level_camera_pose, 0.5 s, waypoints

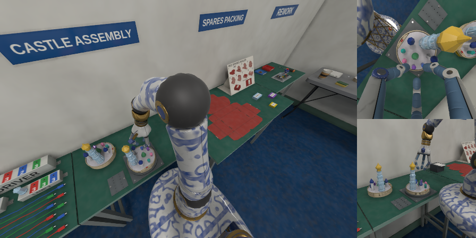R -199 566 348, -17 98 -12, -70 -3 72, 31, tips 0 -25 146, 21 12 146, -19 12 145. Base. Camera 739, 0 73 68, 100 0 0
R450641337483598488430497572031t500500500i500500500m500500500 B500500500

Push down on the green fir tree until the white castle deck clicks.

R454620340483598487430497572039t500497500i503502500m495502501
